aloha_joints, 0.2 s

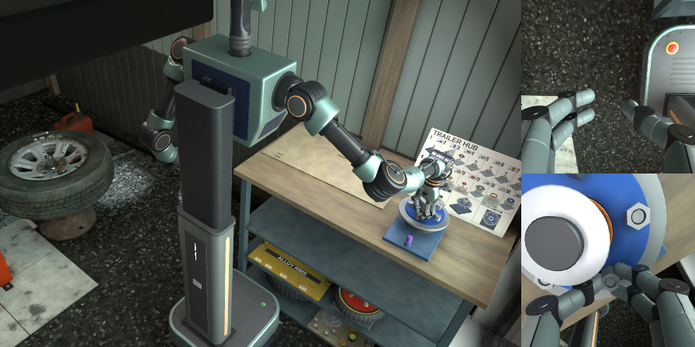R joints -3 60 79 61 -81 114, 392 -593 976, 0 0 -100, -55 -84 0, 5, tips 0 -12 143, 12 13 146, -12 9 145. L joints -32 8 73 0 -41 90, 104 329 660, -2 12 -99, -8 -99 -12, 30, tips 0 24 145, 12 -23 147, -12 -23 147. Torso joints 886. Base. Camera -906 -781 2028, 64 45 -62, 61 -79 6
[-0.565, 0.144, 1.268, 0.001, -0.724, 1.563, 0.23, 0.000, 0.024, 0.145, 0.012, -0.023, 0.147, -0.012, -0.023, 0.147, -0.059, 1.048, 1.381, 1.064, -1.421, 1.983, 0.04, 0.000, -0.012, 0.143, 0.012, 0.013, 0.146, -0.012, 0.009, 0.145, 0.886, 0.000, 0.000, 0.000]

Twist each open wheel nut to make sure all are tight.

[-0.566, 0.141, 1.271, -0.005, -0.726, 1.566, 0.24, 0.000, 0.024, 0.146, 0.012, -0.023, 0.147, -0.012, -0.023, 0.147, -0.077, 1.097, 1.404, 1.121, -1.421, 2.003, 0.00, 0.000, -0.003, 0.139, 0.012, 0.006, 0.143, -0.012, 0.002, 0.142, 0.886, 0.000, 0.000, 0.000]
